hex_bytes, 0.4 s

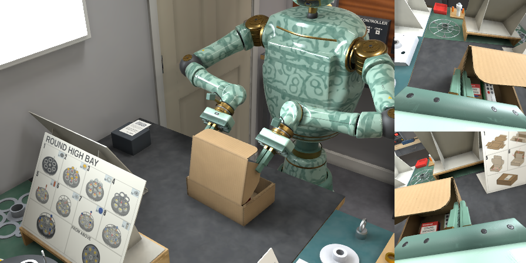R -13 812 1333, -57 52 -64, -75 -1 66, 2. L 157 811 1166, -60 60 -52, -64 2 76, 3. Base. Camera 1000, -2 50 87, 100 4 0

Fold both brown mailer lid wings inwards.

5BB7EC78C7C5CB085CFFF63888979595FBD16DBFFF800800800
